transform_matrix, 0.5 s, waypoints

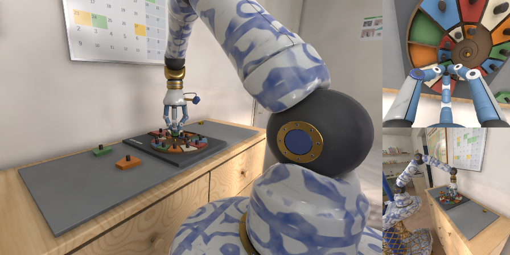R 537 -221 65, 0 -1 -100, 33 95 -1, 7, tips 0 -11 146, 9 5 146, -11 6 146. Base. Camera 25 283 266, 63 -73 -27, -76 -65 2
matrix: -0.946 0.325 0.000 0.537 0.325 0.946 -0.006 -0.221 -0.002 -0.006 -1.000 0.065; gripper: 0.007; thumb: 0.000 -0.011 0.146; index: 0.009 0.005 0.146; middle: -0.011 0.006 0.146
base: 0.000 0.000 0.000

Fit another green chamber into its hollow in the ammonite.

matrix: -0.942 0.335 0.000 0.537 0.335 0.942 0.002 -0.220 0.001 0.001 -1.000 0.060; gripper: 0.000; thumb: 0.000 -0.003 0.142; index: -0.001 -0.001 0.140; middle: -0.001 0.001 0.140
